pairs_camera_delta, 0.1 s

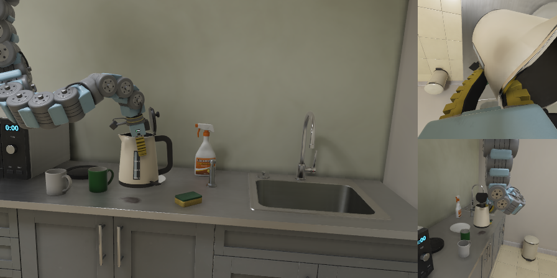R -260 57 1323, 11 92 38, -32 -33 89, 1. Base. Camera 1462, 4 -98 -19

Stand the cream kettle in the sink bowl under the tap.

position x=+1 y=-3 z=+0 rotation rx=+1.1 ry=+0.1 rz=-0.1 grip=-1 | base forward=+11 left=-3 turn_left=+0.1
